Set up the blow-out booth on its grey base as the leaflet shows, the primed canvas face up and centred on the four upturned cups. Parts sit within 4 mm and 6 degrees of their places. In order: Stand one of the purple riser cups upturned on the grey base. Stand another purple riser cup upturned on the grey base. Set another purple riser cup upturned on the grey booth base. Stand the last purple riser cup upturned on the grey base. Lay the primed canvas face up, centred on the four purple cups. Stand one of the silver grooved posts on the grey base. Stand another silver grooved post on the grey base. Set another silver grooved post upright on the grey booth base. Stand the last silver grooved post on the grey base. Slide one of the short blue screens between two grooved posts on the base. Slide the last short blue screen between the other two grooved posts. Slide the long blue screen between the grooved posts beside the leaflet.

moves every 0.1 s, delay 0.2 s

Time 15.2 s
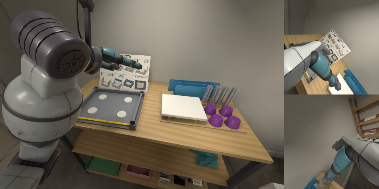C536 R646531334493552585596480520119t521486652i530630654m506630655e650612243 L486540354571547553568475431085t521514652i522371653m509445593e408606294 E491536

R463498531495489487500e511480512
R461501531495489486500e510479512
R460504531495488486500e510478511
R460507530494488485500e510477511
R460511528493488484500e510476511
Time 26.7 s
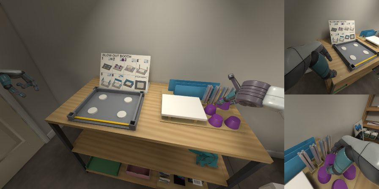C536 R618602375484584552596500529050t522521653i530589654m506593655e672547252 L347586377553582480465499406025t521474654i522410655m509446593e359575272 E491536

R446499512500492500500e485520536
R446499514500492500500e482519539
R446500514500492500500
R446500513500492501500
R446501513500492501500
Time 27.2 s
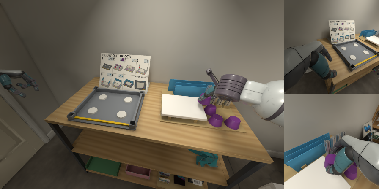C536 R587599382476584549590500543050t522521653i530589654m506593655e664558270 L347586377553582480465499406025t521474654i522410655m509446593e359575272 E491536

R447501513500492500500
R447501513500492500500e472517536
R446500513501492501500e471513535
R446500513501492501500e468512535
R446500513500492500500e467514534
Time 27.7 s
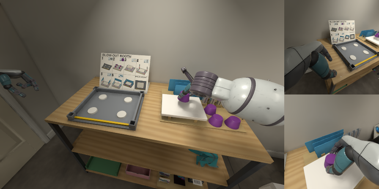C536 R558599388469584545583501556050t522521653i530589654m506593655e650568290 L347586377553582480465499406025t521474654i522410655m509446593e359575272 E491536

R446499513500492500500e466514532
R446500513501492501500e465511530
R446500513501492501500e465508529
R446500513501492501500e463507528
R447500513500492500500e462508526
